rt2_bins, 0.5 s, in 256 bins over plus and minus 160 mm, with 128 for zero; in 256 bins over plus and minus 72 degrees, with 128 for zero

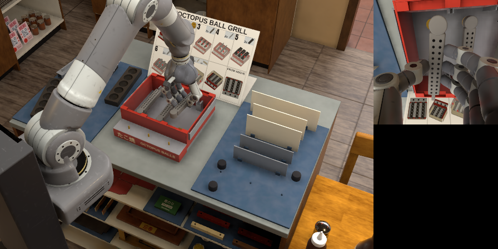R 604 36 985, 1 -6 -100, -8 100 -6, 19, tips 0 -22 175, 30 20 178, 0 20 178, -30 20 178. Base. Camera -349 -769 2146, 53 45 -72, 63 -77 -1

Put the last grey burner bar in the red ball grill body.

0 133 121 94 128 129 138 248 128 128 128 128 128 128 128 128 128 128 128 128 128 128 128
